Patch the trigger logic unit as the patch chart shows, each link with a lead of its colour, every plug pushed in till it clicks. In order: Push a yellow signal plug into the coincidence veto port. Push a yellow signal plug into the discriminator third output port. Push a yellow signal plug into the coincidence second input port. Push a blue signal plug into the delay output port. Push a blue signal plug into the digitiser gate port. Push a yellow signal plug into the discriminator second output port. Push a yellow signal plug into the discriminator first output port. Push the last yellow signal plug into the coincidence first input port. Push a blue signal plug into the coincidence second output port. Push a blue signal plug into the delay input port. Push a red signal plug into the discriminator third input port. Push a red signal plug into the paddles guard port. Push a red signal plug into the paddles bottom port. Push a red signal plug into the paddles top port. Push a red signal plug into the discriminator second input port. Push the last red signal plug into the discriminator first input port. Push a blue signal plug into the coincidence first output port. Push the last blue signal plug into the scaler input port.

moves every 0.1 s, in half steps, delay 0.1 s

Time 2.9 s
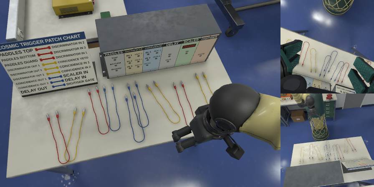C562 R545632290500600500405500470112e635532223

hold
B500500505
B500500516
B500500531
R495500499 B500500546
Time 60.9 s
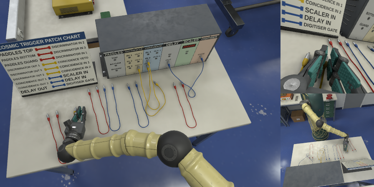C562 R431730346503534594600500497010e537650290

R574436542499492498500
R578436544499490498500
R580436545500490500500
R583436546500492500500
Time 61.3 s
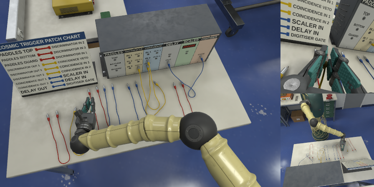C562 R445718353497534594600500503010e551639299

R584440548500492500500
R585450549500492500500
R589464552500490500500
R595480553500490500500
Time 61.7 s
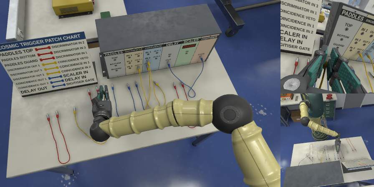C562 R465705365490534594599500511010e579625310

R595496553500490500500
R593506551500490500500
R595510553500490500500e600490515
R593510551500492500500e598496512
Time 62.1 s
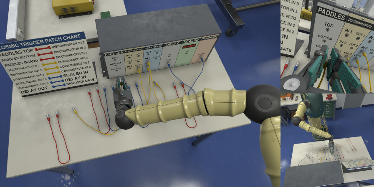C562 R486704376482534592598500519010e601622314

R593508551500492500500e597504510
R580508545
R556506532
R531504517
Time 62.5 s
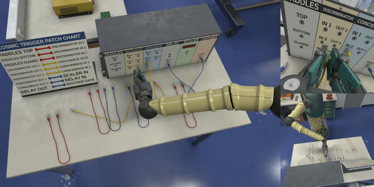C562 R504706387478534591597500523010e618623316

R513500506
hold
hold
hold
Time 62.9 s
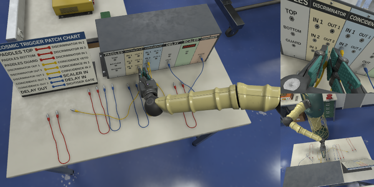C562 R507707388478534592597500523010e620623316

R496498498
R495498496
R495496496
R495496496
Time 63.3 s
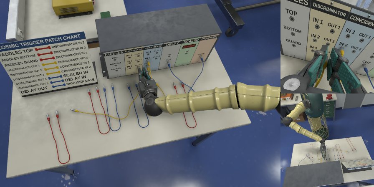C562 R507707388478534592597500523010e620623316

hold
hold
hold
hold
R494500522
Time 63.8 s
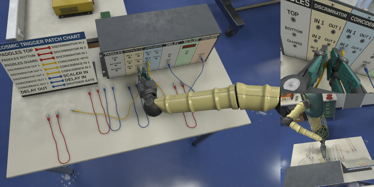C562 R506706388478534592597500523010e619623316

R488500547
R486500555
R489500548
R493498535500498500500
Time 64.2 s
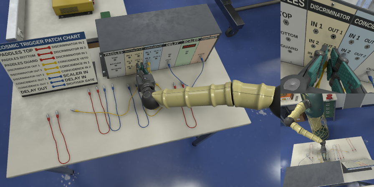C562 R504706397478534592597500523010e616624316

R494498525
R493498520
R495498519
R494498517
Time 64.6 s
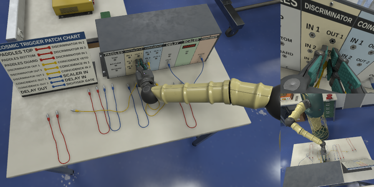C562 R503706403478535591597500523011e614625316

R493498516
hold
hold
R497498502
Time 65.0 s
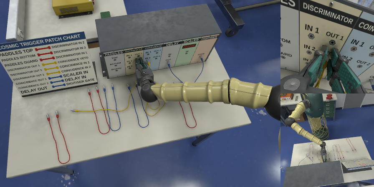C562 R503706404478535591597500523011e613625316

R498498497
R497500495
R497498495
hold
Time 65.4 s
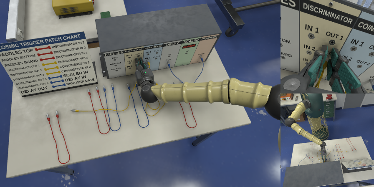C562 R503706404478534592597500523011e613626316

hold
hold
R497498495500498500515
hold
hold
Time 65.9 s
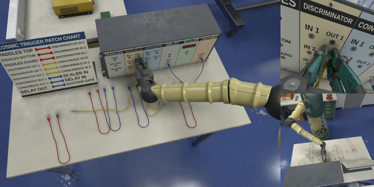C562 R503706403478534591597500524025e613626316

hold
R505494497
R506480490
R512468474500498500500
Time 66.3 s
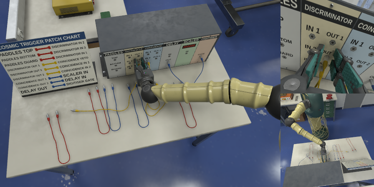C562 R503705402478534591597500524026e615625316

R526462457500494500500
R551470453500486500474
R576484464500478500500
R592500482500474500500
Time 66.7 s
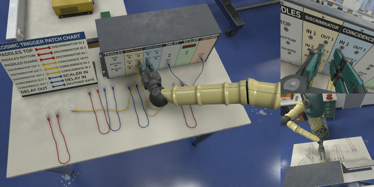C562 R514699394469534589594500533010e633621314

R598512500500472500500
R585536505500472500500
R562566503500472500500
R538594501500472500500
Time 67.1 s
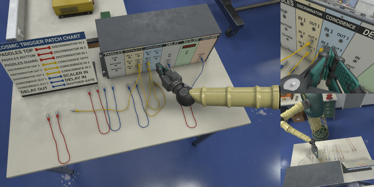C562 R531706394451534580586500552000e658629311

R524606502500474500500
R510602494500480500500
R495586484500488500500
R479558477500494500500
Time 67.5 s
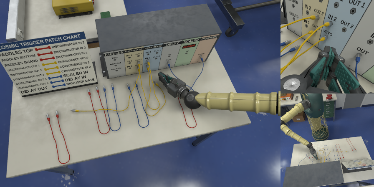C562 R534727393440534573577500563000e661642311

R473528474
R478506478500500500536
R488500488500500500500
R495500496
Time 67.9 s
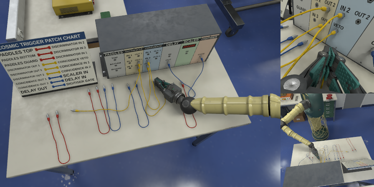C562 R530731389440534572577500564019e658644313

hold
hold
hold
hold
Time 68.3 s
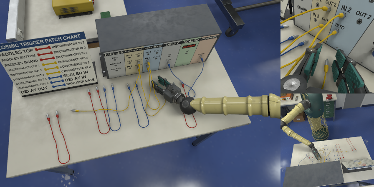C562 R529731389440534572577500564036e657644313

hold
R500500500
hold
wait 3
R503500501
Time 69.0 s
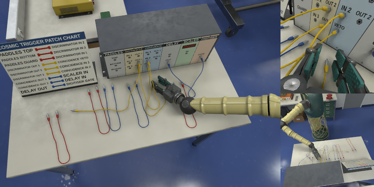C562 R529731389440534572577500564036e657644313

hold
hold
hold
R499502503500498500492
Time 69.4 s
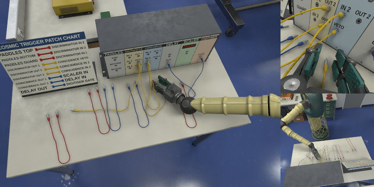C562 R530731389440534572577500564036e658644313

R501508506500496500500
R502516508500494500500
R501520506
R502518503500498500500
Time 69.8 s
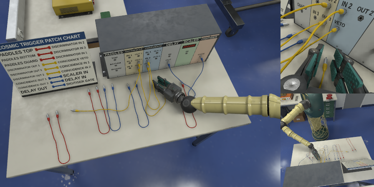C562 R530735391437534570575500566028e658646313

R499510498
R499504498
hold
hold
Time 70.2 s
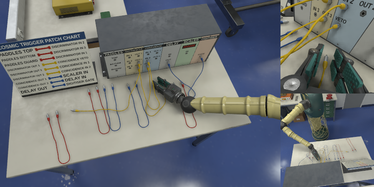C562 R530736391437534570574500567028e657647313

R499500498500500500490
R499500498500500500490
R499500498500500500490
R499500498500500500482
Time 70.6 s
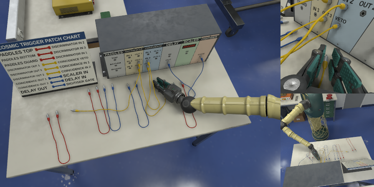C562 R530736391437534570574500567018e658647313

hold
hold
hold
hold
R501496502
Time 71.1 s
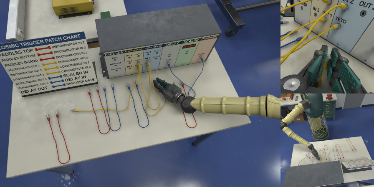C562 R530736391437534570574500567011e658647313

R506486506
R515472514
R528462523
R528446523
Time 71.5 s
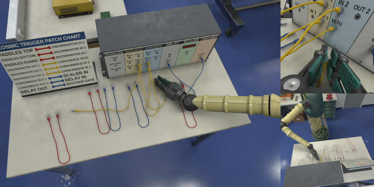C562 R534731394437534570574500567011e661645312

R514430512
R502414503499504498500e513444490
R493406497499510498500e502432492
R485404495500520500500e482428497
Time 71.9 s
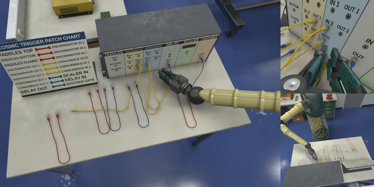C562 R535714396439534572576500565011e665635309

R473410490500530500500
R453426488502538499500
R430448481501540497500
R411466476499538498500
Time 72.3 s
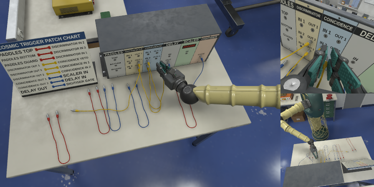C562 R526698394458534584590500544011e650621311

R402476472500536500500
R414484472500530500500
R434488479502518499500
R461494486500508500500
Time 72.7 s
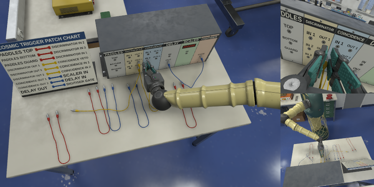C562 R509694389477534591597500525011e625615313

R483498494
R493498497500500500500
hold
R499498498
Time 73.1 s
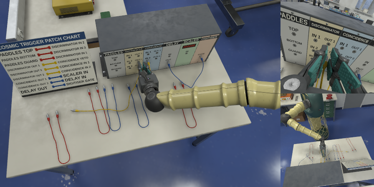C562 R507694388478535591597500524011e622615314

hold
R499500514
R493500539
R489498551
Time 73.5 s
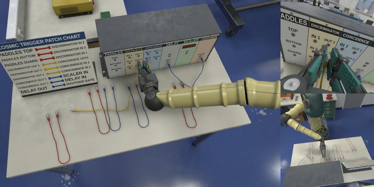C562 R506694392478534591597500524011e621615314

R488498549
R490500538
R493498527
R494498522
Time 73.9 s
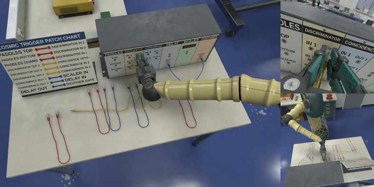C562 R504694401478535591597500524011e617617314

R491498520
R491498517
R494500517
R494500513
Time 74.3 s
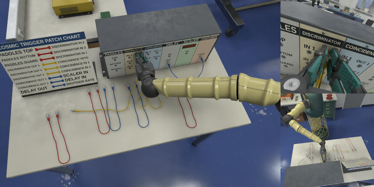C562 R503694404478536591597500523011e615617314

hold
R496500505
R498500497
R499500494
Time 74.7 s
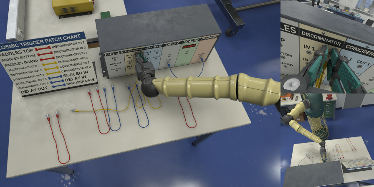C562 R503694404478535591597500523011e615617314

hold
hold
hold
R497500495500500500515
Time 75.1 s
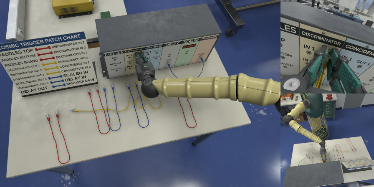C562 R503694404478534591597500523011e615617314

hold
hold
R504498500
R506494499
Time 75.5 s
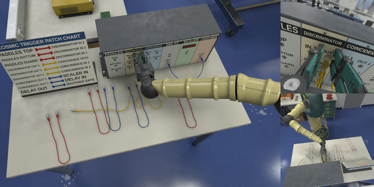C562 R503694403478534591597500523026e615617314

R504484491
R499474479500498500500
R495464461500492500500
R486466445500484500514e530472492
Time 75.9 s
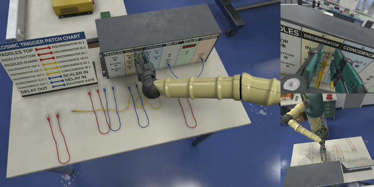C562 R503689399476534591597500526026e619614314

R467484436500474500500
R448506440500466500500
R431526455500462500500
R422536467500462500500
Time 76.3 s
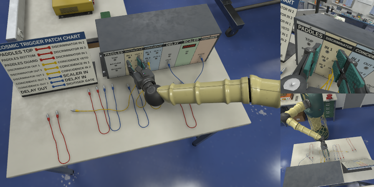C562 R493689387456534583588500547040e622614313

R419544469500462500500
R419544466500462500500
R423544460500462500500
R421544454500460500500
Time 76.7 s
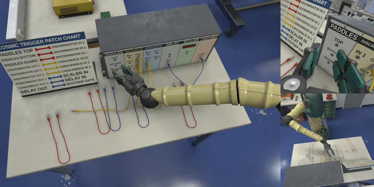C562 R476699380435535568572500569040e616621315

R423546448500460500500
R423544448501462502500
R425544449501462502500
R425546449500462500500
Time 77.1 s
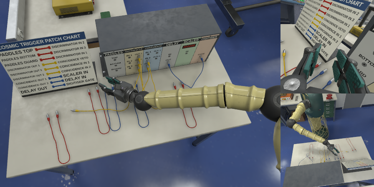C562 R461707370420534550553499585040e612630317

R425546449498460501500
R425544449498460501500
R426546451500462500500
R425546449501464502500
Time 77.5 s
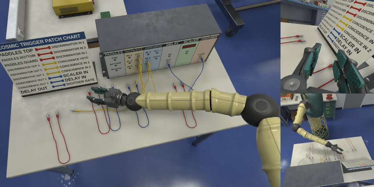C562 R443718358409535522523500597040e604653318

R429546451501468502500
R433544454500476500500
R444536461498486501500
R458524469
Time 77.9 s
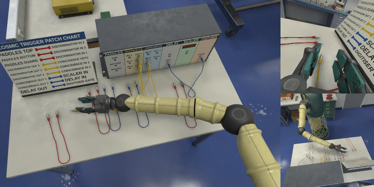C562 R429727348406535505505500600040e593669315

R479510485
hold
R500500500
hold
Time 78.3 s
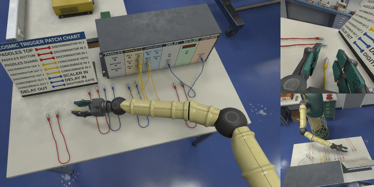C562 R426728347406534505505500600040e591671314

hold
R489506502500500500488
R481516507
R477528509
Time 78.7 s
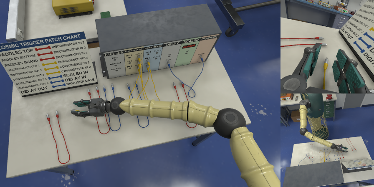C562 R424730347406534505505501600029e588673313

R481532511503502501500
R490528506
R498518501500502500500e497524495
R499508498
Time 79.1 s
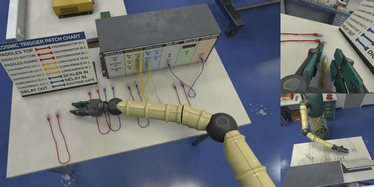C562 R421736349406534506506500600028e585680311

R498502497
hold
hold
R499502498500500500490
R499502498500500500490
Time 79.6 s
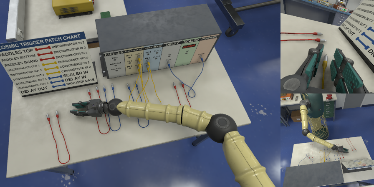C562 R421736349406534506506500600028e585680311

R499502498500500500476
hold
hold
hold
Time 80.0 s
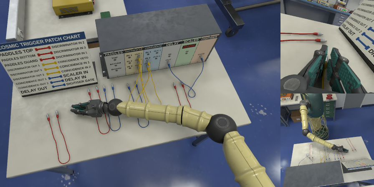C562 R421736349406534506506500600011e585681311

R500494500
R500480500
R513458506500506500500
R537440515502516499500
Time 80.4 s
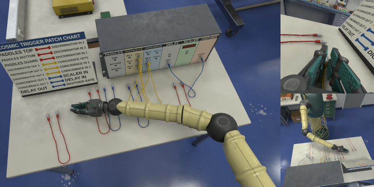C562 R422732349406534508508500600011e586676312

R560434522500524500500
R572436527500528500500
R577440531499532498500
R581440534499534498500
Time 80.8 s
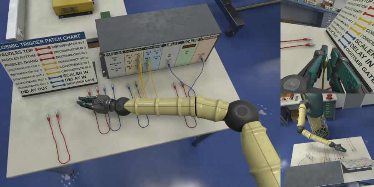C562 R437718355410533527529500596011e597651317

R584438536499536498500
R585436538501538497500e533384492
R585438538501538497500e531396489
R584442536499536498500e531408486
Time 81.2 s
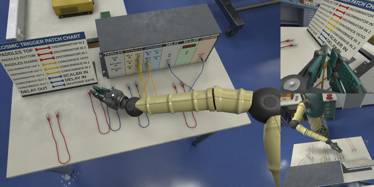C562 R456705363420534550553500585011e606629316

R587446537499538498500e534426487
R588454538500538500500e535444488
R591462539500538500500e536456490
R593466542499538498500
